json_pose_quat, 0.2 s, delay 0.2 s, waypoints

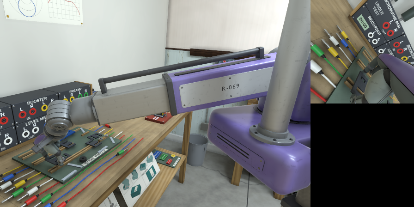R 351 650 53, 17 -19 -97, 75 67 0, 29, tips 15 12 122, 15 79 123, 7 32 73, -8 28 67, -17 31 57. Base. Camera -312 568 466, 87 -37 -32, -38 -92 5
{"arm": {"position": [0.351, 0.650, 0.053], "rotation": [0.117, 0.405, 0.905, -0.054], "gripper": 0.029, "thumb": [0.015, 0.012, 0.122], "index": [0.015, 0.079, 0.123], "middle": [0.007, 0.032, 0.073], "ring": [-0.008, 0.028, 0.067], "little": [-0.017, 0.031, 0.057]}, "base": [0.000, 0.000, 0.000]}

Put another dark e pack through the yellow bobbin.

{"arm": {"position": [0.356, 0.642, 0.074], "rotation": [0.117, 0.411, 0.902, -0.053], "gripper": 0.015, "thumb": [0.014, 0.021, 0.120], "index": [0.016, 0.067, 0.123], "middle": [0.007, 0.032, 0.071], "ring": [-0.008, 0.028, 0.065], "little": [-0.016, 0.030, 0.059]}}
